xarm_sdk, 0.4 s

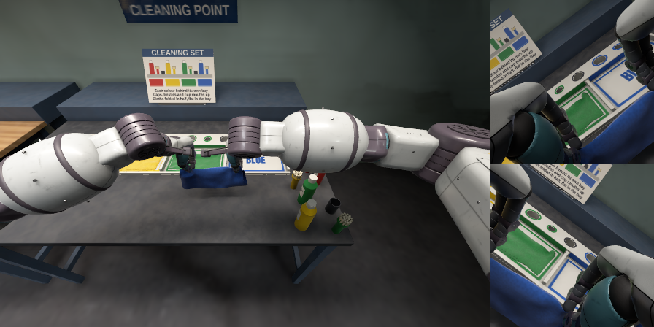R 640 33 162, 1 0 -100, 99 10 1, 0, tips 22 52 152, 30 70 154, 6 68 153. L 638 205 165, 0 0 -100, -100 9 0, 0, tips 21 -53 151, 29 -69 154, 6 -68 153. Base. Head 0 46. Camera 201 0 633, 70 0 -72, 0 -100 0
right.set_servo_cartesian([639.9, 32.6, 161.6, 179.6, -0.1, 96.0])
right.set_gripper_position(0)
right.move_thumb(22.0, 51.6, 151.5)
right.move_index(29.9, 70.4, 154.1)
right.move_middle(5.7, 68.3, 153.0)
left.set_servo_cartesian([637.9, 204.6, 165.2, 179.9, -0.2, -95.1])
left.set_gripper_position(0)
left.move_thumb(21.4, -52.6, 151.0)
left.move_index(29.3, -69.1, 154.1)
left.move_middle(6.0, -67.5, 152.8)
base.move(0.0, 0.0, 0.0)
head.move(0.0, 45.8)

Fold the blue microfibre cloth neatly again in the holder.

right.set_servo_cartesian([639.5, 27.9, 166.2, 180.1, 0.1, 95.6])
right.move_thumb(23.4, 66.7, 145.5)
right.move_index(29.5, 58.1, 149.4)
right.move_middle(6.5, 65.1, 151.9)
left.set_servo_cartesian([639.9, 200.5, 168.4, 179.9, -0.2, -95.6])
left.move_thumb(23.9, -65.7, 145.6)
left.move_index(28.9, -56.9, 149.1)
left.move_middle(6.4, -64.5, 151.3)
base.move(0.0, 0.1, 0.0)
head.move(0.1, 45.8)
